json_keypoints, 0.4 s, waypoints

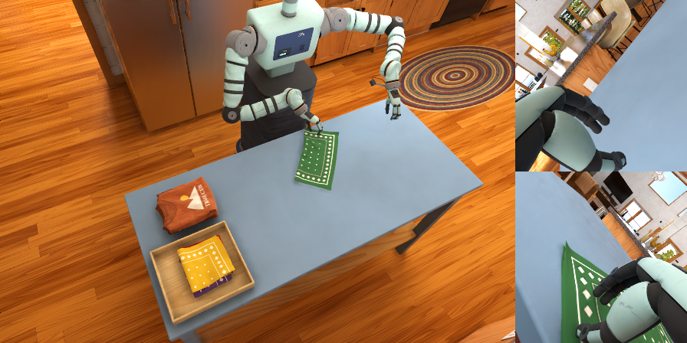R 372 8 861, 28 13 -95, 86 41 31, 34, tips 12 16 104, 18 63 105, 4 62 105. L 502 309 973, 20 -3 -98, -97 15 -21, 34, tips 12 -16 104, 18 -63 105, 3 -62 105. Base. Camera 1230 -733 2098, -50 26 -82, 42 91 3
{"right": {"points": [338.8, -7.6, 974.9, 348.9, -3.2, 852.4, 395.4, 19.0, 869.0], "thumb": [12.4, 15.6, 104.4], "index": [17.5, 62.6, 105.1], "middle": [3.9, 62.2, 105.2]}, "left": {"points": [477.5, 313.1, 1089.9, 475.9, 313.3, 966.9, 528.2, 304.9, 978.1], "thumb": [12.3, -15.8, 104.0], "index": [17.9, -62.6, 105.3], "middle": [3.4, -62.4, 105.1]}, "base": [0.0, 0.0, 0.000]}

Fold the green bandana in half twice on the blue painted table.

{"right": {"points": [325.4, -130.8, 972.9, 334.8, -127.0, 849.9, 385.9, -107.4, 867.9], "thumb": [11.4, 12.7, 105.3], "index": [17.5, 62.7, 105.1], "middle": [3.9, 62.3, 105.2]}, "left": {"points": [477.7, 312.9, 1089.9, 476.1, 313.1, 966.9, 528.4, 304.7, 978.1], "thumb": [12.5, -15.5, 104.0], "middle": [3.4, -62.5, 105.0]}, "base": [0.1, 0.0, 0.000]}
